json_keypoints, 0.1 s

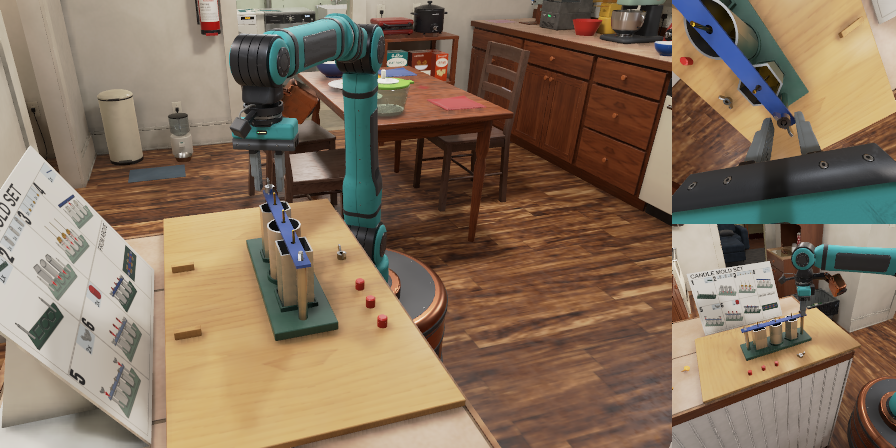R 619 -215 154, -1 1 -100, -14 -99 -1, 30. Base. Camera 1549 -106 537, -89 1 -45, 2 100 -1
{"arm": {"points": [620.0, -215.8, 273.9, 622.4, -189.9, 154.2, 615.2, -239.3, 153.7]}, "base": [0.0, 0.0, 0.000]}

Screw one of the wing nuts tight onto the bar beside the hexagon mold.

{"arm": {"points": [619.5, -215.7, 273.9, 616.8, -181.7, 154.2, 621.0, -247.6, 153.6]}, "base": [0.2, 0.0, 0.000]}
